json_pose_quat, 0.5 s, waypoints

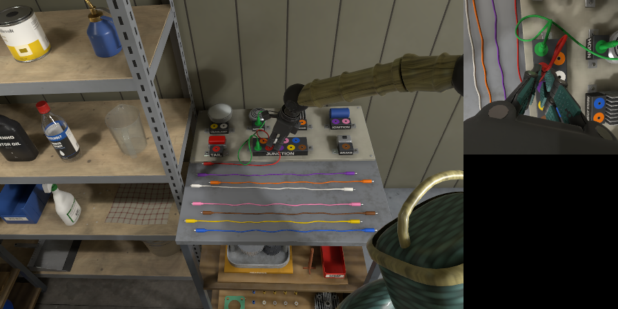R 829 47 895, 17 27 -95, 84 -54 0, 10. Base. Camera -71 274 1845, 68 -5 -73, -17 -98 -9
{"arm": {"position": [0.829, 0.047, 0.895], "rotation": [0.076, -0.865, -0.476, -0.141], "gripper": 0.010}, "base": [0.000, 0.000, 0.000]}

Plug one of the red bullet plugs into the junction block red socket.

{"arm": {"position": [0.829, 0.047, 0.882], "rotation": [0.075, -0.867, -0.472, -0.142], "gripper": 0.000}}
